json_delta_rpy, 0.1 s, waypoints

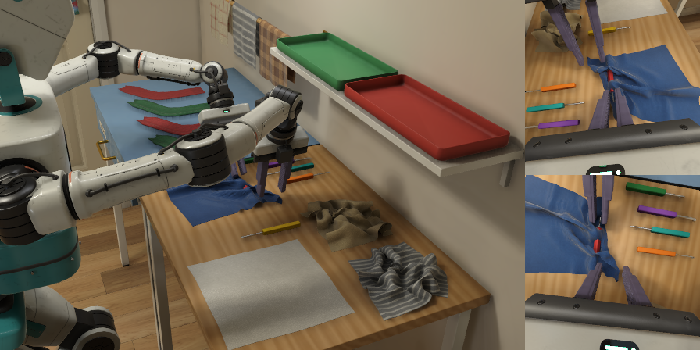R 596 -20 813, 0 26 -97, 100 0 0, 45. L 554 89 814, 0 -64 -77, -100 0 0, 12. Base. Camera 96 -1138 1554, 34 80 -50, 92 -39 0

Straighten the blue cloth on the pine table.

{"right": {"position": {"x": 0.2, "y": 0.8, "z": -5.5}, "rotation": {"roll": 0.9, "pitch": 0.2, "yaw": -0.9}}, "left": {"position": {"x": 1.0, "y": -0.4, "z": -4.4}, "rotation": {"roll": 0.1, "pitch": 0.0, "yaw": 0.1}}, "base": {"forward": 0.0, "left": 0.1, "turn_left": 0.0}}
